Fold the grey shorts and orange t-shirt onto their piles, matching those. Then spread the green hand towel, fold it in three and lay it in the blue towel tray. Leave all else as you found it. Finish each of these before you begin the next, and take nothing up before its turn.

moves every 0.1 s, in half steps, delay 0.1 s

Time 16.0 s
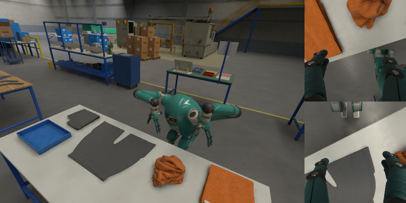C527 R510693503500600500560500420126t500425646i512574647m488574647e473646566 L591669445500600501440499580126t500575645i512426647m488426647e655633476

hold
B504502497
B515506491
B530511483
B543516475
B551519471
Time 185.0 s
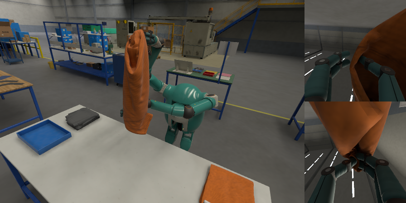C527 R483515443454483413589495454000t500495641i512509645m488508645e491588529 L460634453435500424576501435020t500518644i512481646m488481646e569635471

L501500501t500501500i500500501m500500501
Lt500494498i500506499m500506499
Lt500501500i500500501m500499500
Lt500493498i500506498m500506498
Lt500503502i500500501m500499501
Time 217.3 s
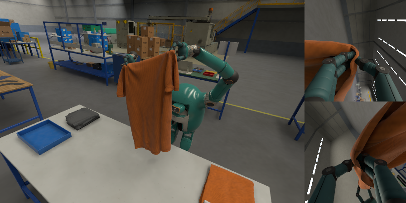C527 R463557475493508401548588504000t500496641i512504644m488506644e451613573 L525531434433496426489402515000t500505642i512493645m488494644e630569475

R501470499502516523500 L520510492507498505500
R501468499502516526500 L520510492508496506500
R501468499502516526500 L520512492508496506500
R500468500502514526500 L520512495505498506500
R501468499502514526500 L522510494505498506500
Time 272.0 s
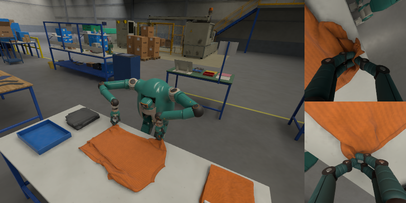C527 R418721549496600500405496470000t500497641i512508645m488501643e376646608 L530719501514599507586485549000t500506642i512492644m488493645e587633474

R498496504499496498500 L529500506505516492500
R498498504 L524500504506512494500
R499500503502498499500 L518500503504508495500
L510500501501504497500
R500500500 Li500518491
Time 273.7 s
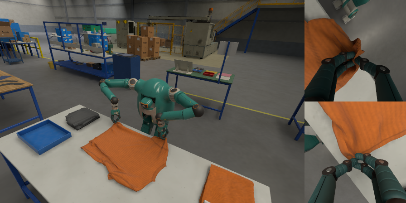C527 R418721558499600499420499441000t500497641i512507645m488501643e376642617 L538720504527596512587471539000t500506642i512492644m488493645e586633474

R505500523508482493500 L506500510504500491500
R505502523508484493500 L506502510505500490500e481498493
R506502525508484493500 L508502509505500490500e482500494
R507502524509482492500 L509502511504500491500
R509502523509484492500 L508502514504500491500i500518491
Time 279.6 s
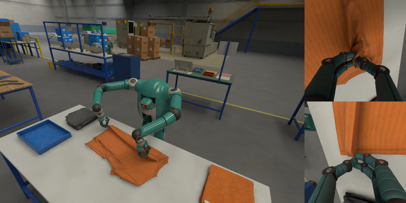C527 R399720538520594527445533424000t500497641i512507645m488501643e378647594 L498716448526594520575467558000t500507642i512493644m488493645e547640470

R499510498493500504500 L503514501497498507500
R499512498491500505500 L503516501495498508500
R501514497491500505500 L503518501494496509500
R499514498491500505500 L501520502494496509500
R499512498493500504500 L501518502494498506500
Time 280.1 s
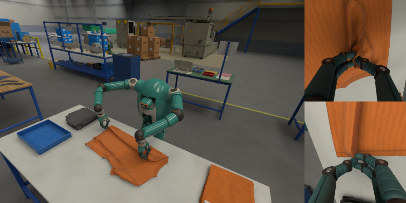C527 R399723537515597520444525421000t500497641i512507645m488501643e378648597 L499721449519597516575475561000t500507642i512493644m488493645e552641469

R499508498494500506500 L501512502496498505500
R500506500 L501508502496498505500
R500504500 L500504500
hold
hold
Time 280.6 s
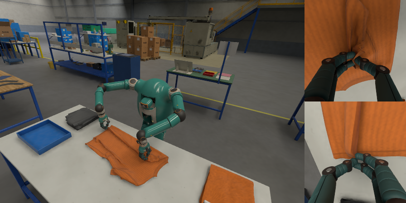C527 R399724537513598517443522421000t500497641i512507645m488501643e377648597 L499723449516598513575479562000t500507642i512493644m488493645e554641469

Lm500520489
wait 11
R500500500498500501500 L502502499
R498500501t500513492i500484492m500492495 L502502499500502500500t500483490i500514493m500515492
Rt500497500i500500498m500507501 Lt500499498i500499499m500500498
Rt500480504i500515501m500520503 Lt500516503i500485502m500485501
Rt500476505i500519502m500521504 Lt500520503i500482502m500481501
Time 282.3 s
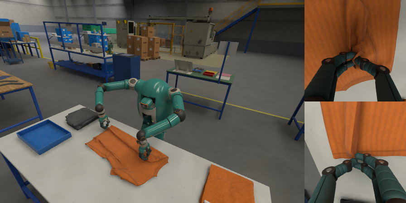C527 R398724537512598517443521421000t500496641i512508645m488504643e377648598 L499723449516598513576479562000t500507642i512491644m488492645e555641469

Rt500477504i500518502m500519503 Lt500521503i500482502m500481502
Rt500489501i500509501 Lt500510501i500491501m500490501
Rt500497500 Li500497501m500497501
R501496502 L501496502t500499500
R501492502 L501490502i500501500
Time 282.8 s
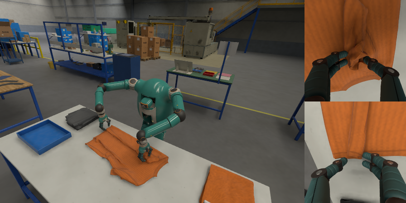C527 R398724537512598517443521421036t500472645i512526647m488525647e377648598 L499723449516598513576479562037t500528645i512474647m488474647e555641469

R502484503 L502482503e503482501
R504478507 L503476505
R505472509 L503468505
R505470509 L505468509
R507468508 L504466507
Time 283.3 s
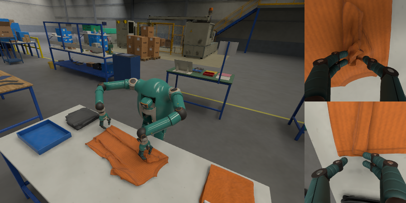C527 R399719539512598517443521421036t500473645i512526647m488526647e377644600 L500717450516598513576479562035t500527645i512474647m488474647e557636469

R505470509e497476507 L503468505
R504476507500498500500 L503472505
R503482505 L503480505502498499500
R502488503 L499488503
R500496500 L500496500500500500500
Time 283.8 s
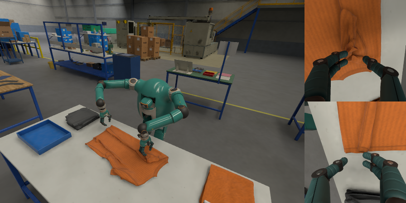C527 R401712540512598517444520420036t500473645i512526647m488526647e376640602 L501710452516598514575479562035t500527645i512475647m488474647e559633469

hold
L500500500
Rt500499500i500501500m500502500 Lt500501500i500499500m500499500
R502500499498500501500 L498500501498500501500t500502500i500498500m500498500
R504500495495500503500 L496502505498500504500t500501500i500499500m500499500
R508502490492500507500t500496500i500505500m500504500 L494504506495498508500t500505500i500495500m500495500
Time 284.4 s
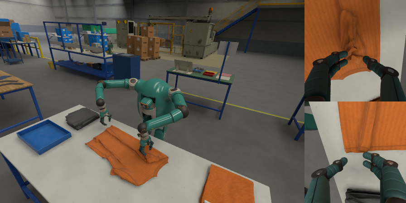C527 R401712540512598516443519420038t500472645i512526647m488527647e376640602 L500710452516598513576480562037t500528645i512473647m488473647e560633469

R512502486491498508500t500499500i500501500m500501500 L492506510492498510500t500501500i500499500m500499500
R513504483488498507500t500492500i500508500m500508500 L490508511488498512500t500508500i500492500m500492500
R513506483485498509500t500497500i500502500m500502500 L488510512489498513500t500503500i500498500m500498500
R514508485486498511500t500491500i500509500m500509500 L491512512488496514500t500509500i500491500m500491500
R514508485486498511500t500496500i500504500m500503500 L493514511488496514500t500504500i500496500m500496500
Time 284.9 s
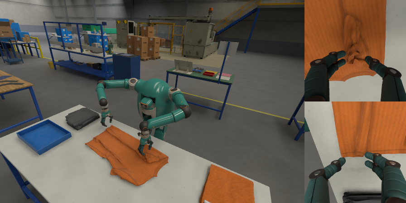C527 R404713535503600505444506418049t500467645i512532647m488532647e376641601 L498712454505600504576493565049t500534645i512468647m488468647e565633469

R513510487485498509500t500492500i500509500m500509500 L494514509488498514500t500508500i500491500m500491500e523496503
R511512491483498510500t500496500i500504500m500504500 L492514507488498514500t500504500i500496500m500496500
R508512493484498512500t500492500i500508500m500509500 L496514505488498514500t500508500i500492500m500492500
R507514496486496511500t500491500i500509500m500509500 L500518504488498514500t500509500i500491500m500491500
R507516496485496509500 L501520502488496514500
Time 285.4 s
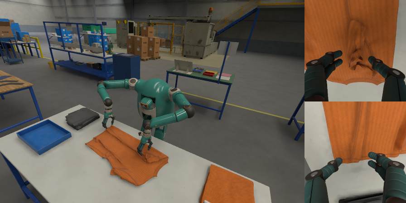C527 R407716532493599490446488417067t500457645i512541647m488542647e376643602 L496716456492599492574511566067t500543645i512459647m488459647e572633470

R506518499485496509500 L499520503488496514500
R504520500485498509500 L501520502488496512500
R504520500486498508500 L501518502488496512500
R503518501488498507500 L501514502490498511500
R503514501491498505500 L501512502494498509500
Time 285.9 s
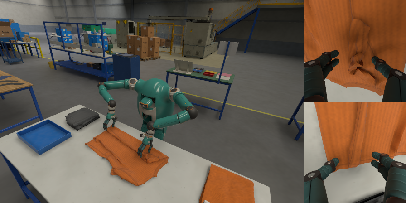C527 R408721532485596477450473418079t500451645i512547647m488547647e376646605 L496721457481596481569527567079t500549645i512453647m488452647e577636471

R501508502495498503500
L500502500498500501500
hold
hold
hold
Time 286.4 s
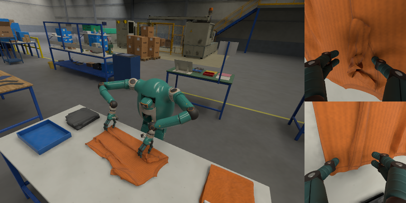C527 R408723532484595474451469418079t500451645i512547647m488547647e376647606 L496722457478595478568531566080t500549645i512453647m488452647e577637471

R499500498 L499502498
R496500493 L495502496
R493500488 L493502492
R490498483 L490502487
R488498479 L485502483
R486498476 L481502481
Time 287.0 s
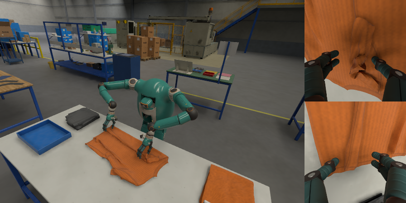C527 R406722528484595474451469418079t500451645i512547647m488547647e377647604 L494723454478595479568531567080t500549645i512453647m488452647e575638471

R484498474 L479500477
R486498473 L479498477
R487496475 L478496478e476496496
R486492476 L479494477
R487488478 L479490477
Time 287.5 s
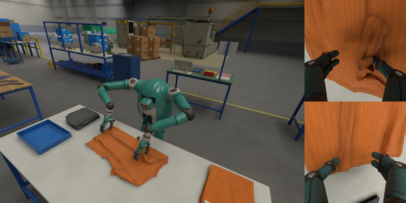C527 R402721521484595474451469418079t500451645i512547647m488547647e377648601 L488722448478595479568531566080t500549645i512453647m488452647e569638470

R488490479e502490487 L479490477
R488494479 L478494478
R488502477 L478500478
R487508478 L478504478
R488506477 L478504478
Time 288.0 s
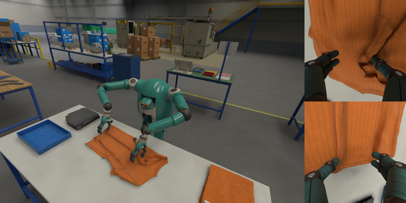C527 R398721515484595474451469418079t500451645i512547647m488547647e378647597 L482721442478595479568531566080t500549645i512453647m488452647e563639469

R490504476 L478504478
R491502477 L479504477
R493500481 L479504477
R495500484 L479502477
R496500486 L481500481500500500500
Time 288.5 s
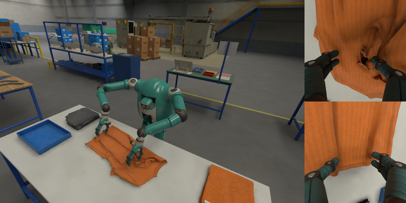C527 R396721510484595474451469418079t500451645i512547647m488547647e379649593 L476722436478595479568531566080t500549645i512453647m488452647e556642469

R498500489 L486500485
R500500493 L489500490
L494500494
R499500498
hold
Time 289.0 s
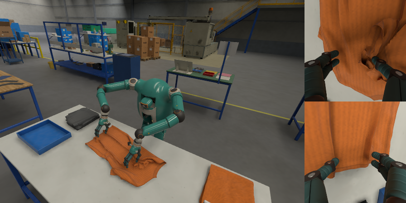C527 R396721508484595474451469418079t500451645i512547647m488547647e379649591 L473722434478595479568531566080t500549645i512453647m488452647e553643469

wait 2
R498496501 L500496500t500498501
R498490501502500499500 L501492502502500499500
R497484499 L501486502502500496500t500494500i500503500m500502500
R495482499501500497500 L503482501504502495500t500497500
R493480497501498497500 L501480502506502494500t500495500i500504500m500504500
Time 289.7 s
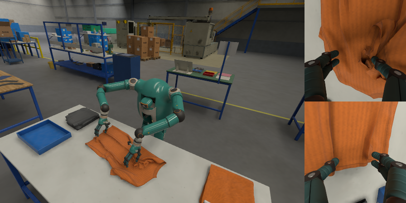C527 R396719508484595474451470418079t500451645i512547647m488547647e379648592 L474720434480596480569529567076t500546646i512454647m488453647e553641469

R492480495503498498500 L503480501506502494500t500486498i500512499m500512499
R491482494503500498500 L501484502506502494500t500498500i500503500m500504500
R492482491503500498500 L502490499506502494500t500497500i500505500m500505500
R490484492503500498500 L502494499506502491500t500496500i500503500m500503500
R489486490503500498500 L502494499508502490500t500489498i500508499m500508499
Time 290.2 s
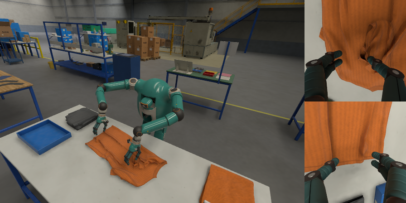C527 R393714506487596477451473417079t500451645i512547647m488547647e379645590 L474716434485598486572521567062t500540646i512461647m488461647e550640469

R488488488503500498500 L501496497510502489500t500495500i500505500m500505500
R487488487503500498500 L502498496510502489500t500496500i500505500m500505500
R483490484503500498500 L502498496508502490500t500498501i500504500m500505500
R483490484503500498500 L503496498508502490500t500496500i500505500m500505500
R485492483 L502498499508500490500t500496500i500505500m500505500
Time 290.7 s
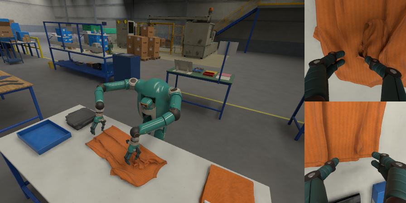C527 R390711503489597480450477416079t500451645i512547647m488547647e380644586 L475714433494600494574508566045t500531645i512469646m488469647e543641470

R485494483502500499500 L502500499506500491500t500495500i500504500m500505500
R487496487502500499500e505492485 L502500499506502494500i500504500m500505500
R492498491502500499500 L503500498504502495500t500496500i500504500m500505500
R497500495 L502500499i500501500m500502500
Lt500489497i500508498m500508498
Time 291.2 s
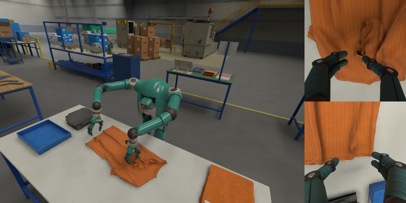C527 R387709499490598482450479416079t500451645i512547647m488547647e381643583 L476714433500600500575500566033t500525645i512475646m488476646e538641472

Lt500497500i500502500m500502500
R498498501 Lt500490497i500508498m500508498
Lt500505502i500499501m500498501
Li500498501
L501502502m500495501
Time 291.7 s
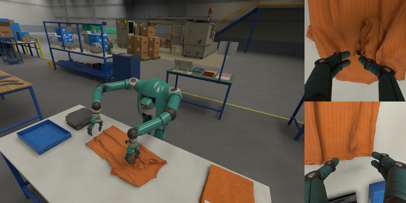C527 R386709500490598482450479416079t500451645i512547647m488547647e381643583 L476714433500600500575500566022t500519644i512480645m488480646e538641472

L505504501t500504501
L509510504i500498500
L513514506e516498495
L514518508t500502499m500499500e517498494
L513520506
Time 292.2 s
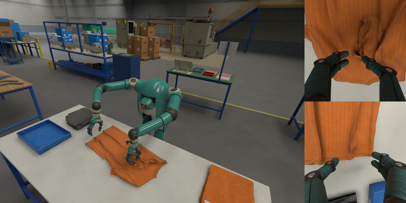C527 R386710500490598482450479416079t500451645i512547647m488547647e381644583 L478717434500600500575500566031t500524646i512476646m488476646e541641471

L512524504t500501500i500499500m500499500
L509524504t500501500m500499500
L505526501
L503524501
L500520500
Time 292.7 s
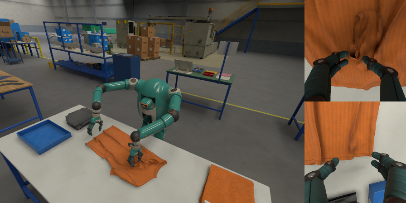C527 R386709500490598482450479416079t500451645i512547647m488547647e381643583 L480723435500600500575500566034t500526645i512475646m488475646e543645471

L500516500
L500512500
hold
hold
hold
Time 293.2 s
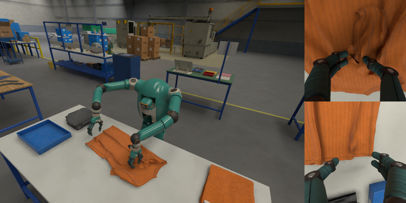C527 R386709500490598482450479416079t500451645i512547647m488547647e381643583 L480726435500600500575500566034t500526645i512475646m488475646e542646471

hold
Lt500496500i500504500m500505500
L500500500503498501500
Lt500496500i500504500
L500500500500500500500t500496500i500504500m500505500
Lt500496500i500504500m500505500
Lt500496500i500504500m500505500
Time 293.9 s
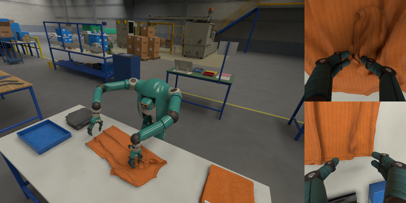C527 R386709500490598482450479416079t500451645i512547647m488547647e381643583 L480726435500600500575500566023t500521645i512481646m488482647e542646471

L500500500t500496500i500504500m500505500
Lt500496500i500504500m500505500
Lt500496500i500504500m500505500
Lt500496500i500504500m500505500
L501496502t500495500i500504500m500505500
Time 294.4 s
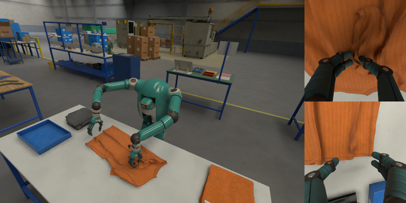C527 R386709500490598482450479416079t500451645i512547647m488547647e381643583 L480726435500600500575500566011t500515645i512486646m488488647e542646471

L501492502i500504500m500505500
L504486502t500495500i500504500m500505500
L505482504t500495500i500505500m500505500
L506478506i500505500m500506500
L506474506t500495500i500505500m500506500
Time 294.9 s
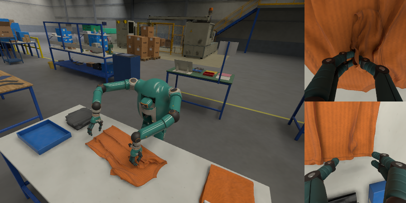C527 R386709500490598482450479416079t500451645i512547647m488547647e381643583 L481722436500600500575500566000t500509646i512492647m488494647e545644470

L506472506t500495500i500505500
L506472506t500494499i500505500
L508476505t500498499i500505500m500505498
L506478506t500489495i500507497m500512495
L505482504t500477488i500515492m500521490e506482499
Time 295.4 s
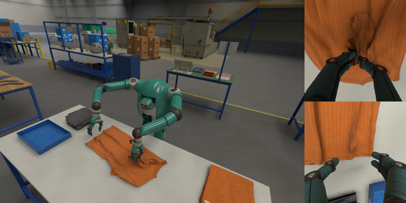C527 R386709500490598482450479416079t500451645i512547647m488547647e381643583 L483715438500600500575500566000t500509647i512497647m488495649e549640469

L503486501t500468479i500522486m500528483
L501492502t500467478i500522486m500529482
hold
Lt500469479
hold
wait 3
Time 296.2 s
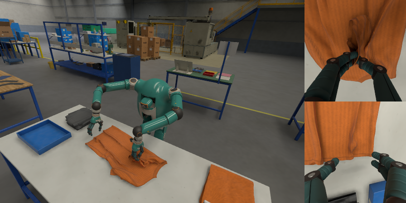C527 R386709500490598482450479416079t500451645i512547647m488547647e381643583 L484713438500600501575500566000t500506646i512499646m488495648e549637469

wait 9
L506492506
L510484513
L517474520498500501500
L521468527m500529483
L526464531
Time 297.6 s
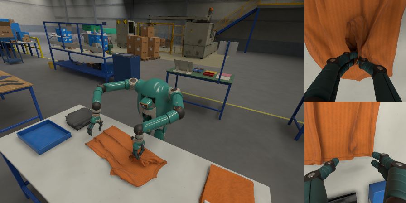C527 R386709499490598482450479416079t500451645i512547647m488547647e381643583 L487709441500600500575500566000t500506646i512499646m488495648e556634469

L529462536500502500500
L530464538
L531464540
L531466540
L532466541e537470508
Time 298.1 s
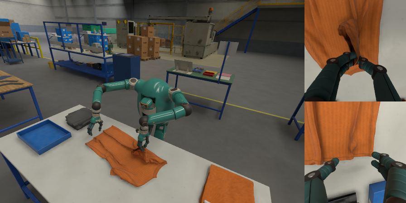C527 R386710500490598482450479416079t500451645i512547647m488547647e381643583 L495699452499600499575501566000t500506646i512499646m488495648e568627470

L533470543
L533472543
L534474545
L534476545
L534478545
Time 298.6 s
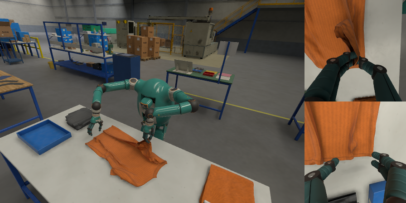C527 R386709500490598482450479416079t500451645i512547647m488547647e381644583 L504692464500600499575501566000t500506646i512499646m488495648e579621473

L534482545
L533486543
L528488539
L523492530
L516496523e515488510
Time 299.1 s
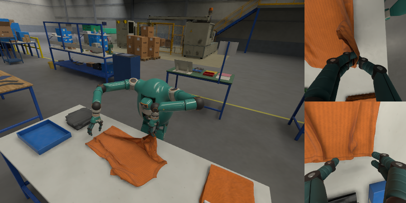C527 R386709500490598482450479416079t500451645i512547647m488547647e381644583 L513688475500600499575501566000t500506646i512499646m488495648e587618477

L509498511
hold
hold
hold
hold
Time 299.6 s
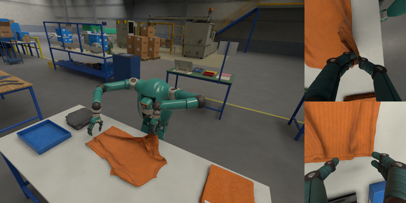C527 R386710499490598482450479416079t500451645i512547647m488547647e381643583 L514687477500600500575500566000t500506646i512499646m488495648e588617477

hold
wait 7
L502500511501500497500
L505500520502502496500
L506502529504502495500
L508504537506502491500
